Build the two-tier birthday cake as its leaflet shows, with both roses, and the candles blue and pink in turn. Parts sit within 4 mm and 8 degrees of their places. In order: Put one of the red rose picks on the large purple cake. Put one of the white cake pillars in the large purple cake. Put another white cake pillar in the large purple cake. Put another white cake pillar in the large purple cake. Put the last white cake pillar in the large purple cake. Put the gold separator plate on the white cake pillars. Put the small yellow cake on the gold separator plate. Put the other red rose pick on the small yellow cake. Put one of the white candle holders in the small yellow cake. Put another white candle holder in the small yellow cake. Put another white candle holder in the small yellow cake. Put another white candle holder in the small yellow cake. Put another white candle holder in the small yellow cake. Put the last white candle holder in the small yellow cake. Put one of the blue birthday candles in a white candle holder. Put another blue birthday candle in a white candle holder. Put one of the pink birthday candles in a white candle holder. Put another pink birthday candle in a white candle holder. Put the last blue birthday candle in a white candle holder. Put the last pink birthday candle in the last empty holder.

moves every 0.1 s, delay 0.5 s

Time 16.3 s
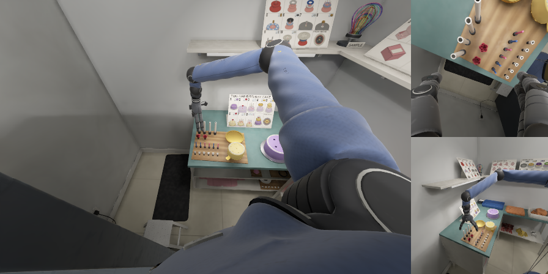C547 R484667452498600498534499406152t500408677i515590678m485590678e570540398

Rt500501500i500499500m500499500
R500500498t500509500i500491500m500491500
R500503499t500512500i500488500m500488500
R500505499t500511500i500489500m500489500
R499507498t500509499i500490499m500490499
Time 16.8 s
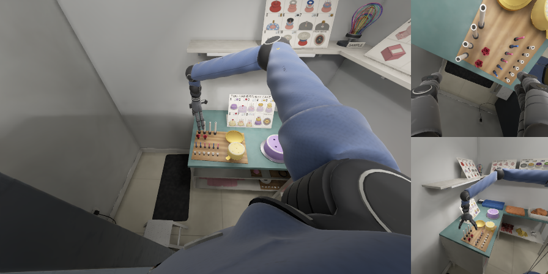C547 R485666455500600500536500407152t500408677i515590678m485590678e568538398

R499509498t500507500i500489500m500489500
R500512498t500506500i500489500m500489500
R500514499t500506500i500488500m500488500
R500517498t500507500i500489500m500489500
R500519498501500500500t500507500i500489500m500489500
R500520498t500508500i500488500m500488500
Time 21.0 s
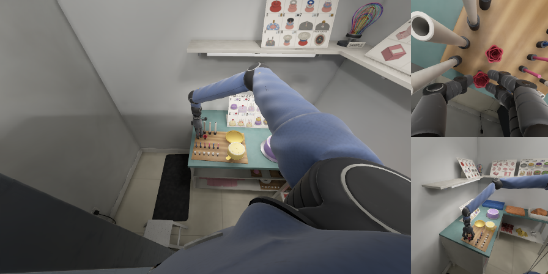C547 R485703455500600500536500407026t500476677i515526678m485523678e560561398

R563476497499505500500e550487488
R566487497499505500500
R567497497499505499500
R568504496499505499500
R566509496500505499500
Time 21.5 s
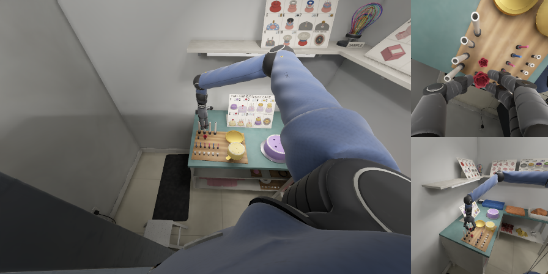C547 R502676455500600501532501405025t500477677i515526678m485524678e582543396

R563511496500504500500e539507482
R554512496500503500500e528505486
R544511497500502499500e522507489
R529507498500501499500
R520508497
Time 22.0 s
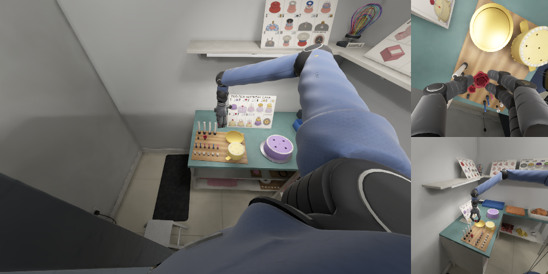C547 R533675454500600501525501403025t500477677i515526678m485524678e603542389

R509501499
hold
hold
R500498498
hold
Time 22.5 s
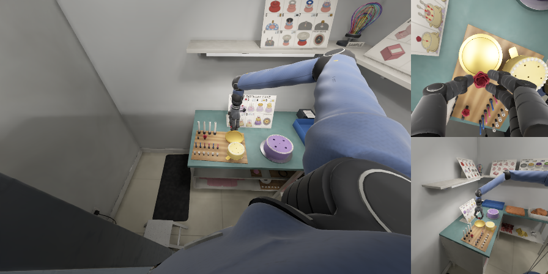C547 R556681454500600500521500402025t500477677i515526678m485524678e620544381

B500500491
B500500474
B500500456
B501499443
B501499436
B500499437
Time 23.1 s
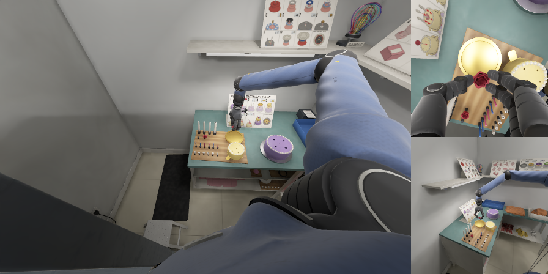C547 R558682454501600500521500402025t500477677i515526678m485524678e620544381

B500499444
B500499457
B500499476
hold
hold
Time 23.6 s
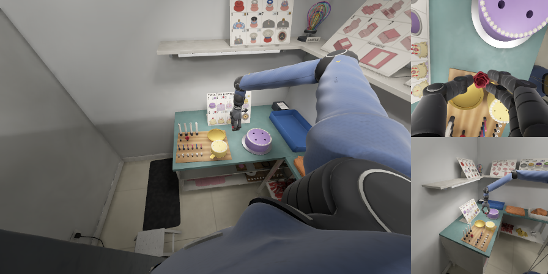C547 R558682453501600500521500402025t500477677i515526678m485524678e617544383

hold
hold
R502497498 B500500500
R509496498
R519496498500501500500
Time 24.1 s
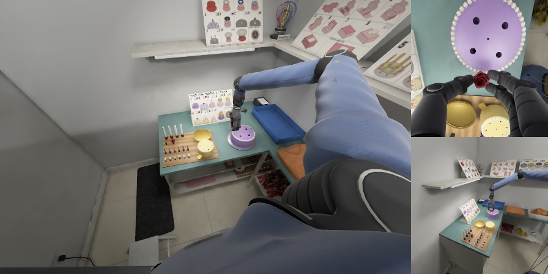C547 R557682454500600500521500402025t500477677i515526678m485524678e620544381

R533495498500503500500
R543494498500505500500
R545496498500505501500
R539500498500504501500
R523506498
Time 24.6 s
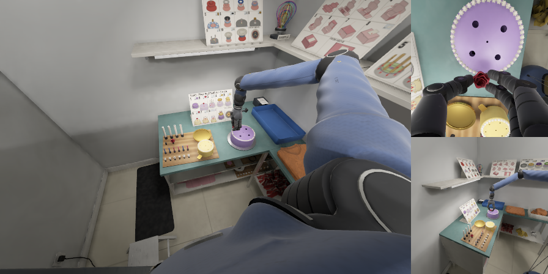C547 R560681454501600500520500402025t500477677i515526678m485524678e621544380

R509510498e496504502
R501507499500500499500
R499502499
hold
hold
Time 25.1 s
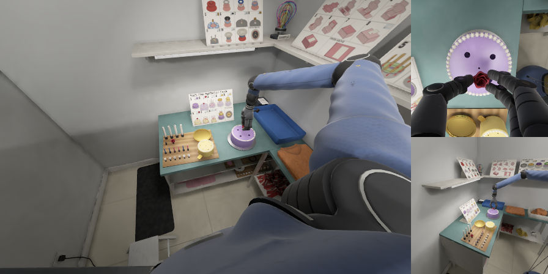C547 R580681454499600500513500401025t500477677i515526678m485524678e633545372

hold
hold
R500498499
hold
hold
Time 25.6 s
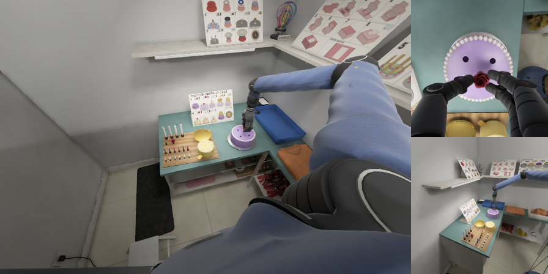C547 R581685453500600500513500401025t500477677i515526678m485524678e633546372

hold
R499498499
R498500500
R497502501t500508498i500491497
R498503502
R498503501
R499503500
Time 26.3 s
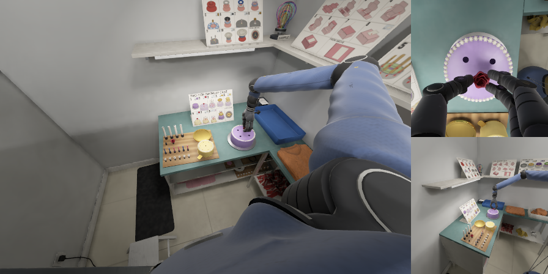C547 R581685453500600500513500401025t500477677i515526678m485524678e633546372

R499503499
R500503498
R500503498
R500503499
R499503499
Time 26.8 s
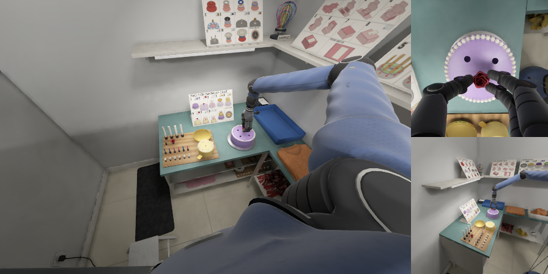C547 R580687455500600500513500401025t500477677i515525678m485523678e631547373

R499503498
R499503498
R500504498
R500504499
R500503499
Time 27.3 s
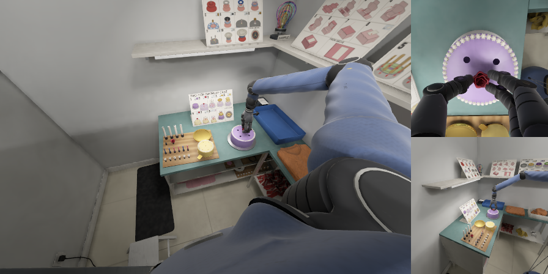C547 R581689455500600500513500401025t500477677i515525678m485523678e631548374

R499503499
R499503498
R499502498
hold
R500499499
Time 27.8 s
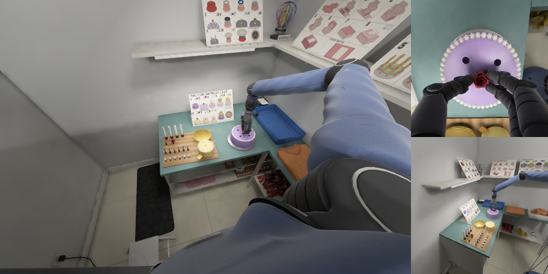C547 R580692455500600500513500401025t500477677i515525678m485523678e630550375

hold
hold
Rt500506498i500495498m500497499
Rt500501500i500499500m500499500
Rt500499500i500501500m500501500
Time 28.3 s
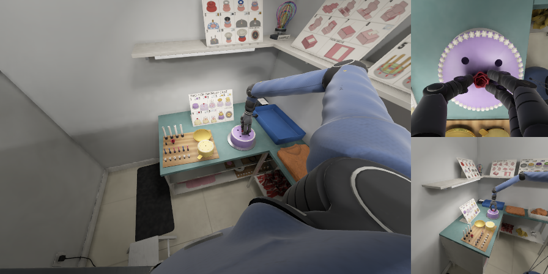C547 R580694455500600500513500401025t500477677i515525678m485523678e629550375

Rt500497500i500502500m500502500
Rt500496500i500503500m500504500
Rt500496500i500504500m500504500
Ri500502500
Rt500496500i500499500m500500499
R499496498m500499500
R499487498
R497478499
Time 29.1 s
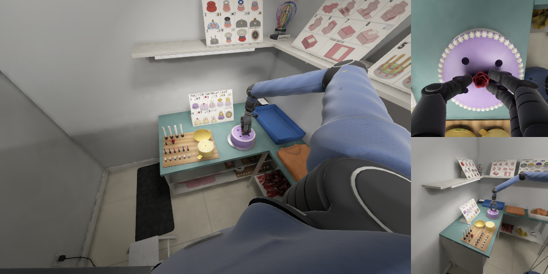C547 R580694455500600500513500401031t500473677i515528678m485526678e629550375

R489471499t500501499m500501500
R476471498
R458474499499502500500
R443479500499504499500
R434484500499506499500
